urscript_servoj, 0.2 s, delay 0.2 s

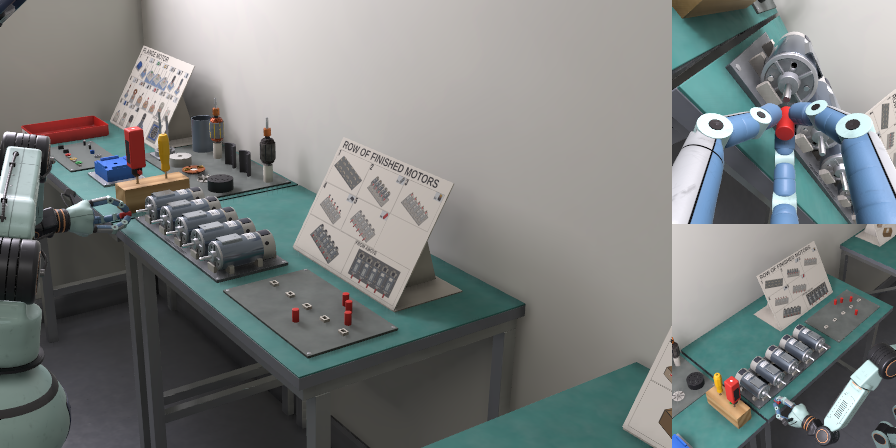R joints -69 64 73 71 -80 20, 407 576 843, 99 0 -11, 5 -87 49, 10, tips 0 -11 146, 11 7 146, -12 8 146. Torso joints 165. Base. Camera -421 -1660 1722, 52 78 -36, 83 -55 0
servoj([-1.2071, 1.1208, 1.2745, 1.2405, -1.3921, 0.3525])
rq_move(238)
set_thumb([0.000, -0.011, 0.146])
set_index([0.011, 0.007, 0.146])
set_middle([-0.012, 0.008, 0.146])
set_torso([0.165])
set_base([0.000, 0.000, 0.0000])

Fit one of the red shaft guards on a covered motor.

servoj([-1.1843, 1.1391, 1.2314, 1.2139, -1.3737, 0.3374])
rq_move(255)
set_thumb([0.000, -0.004, 0.143])
set_index([0.002, 0.003, 0.142])
set_middle([-0.004, 0.003, 0.142])
set_base([0.000, 0.000, -0.0001])
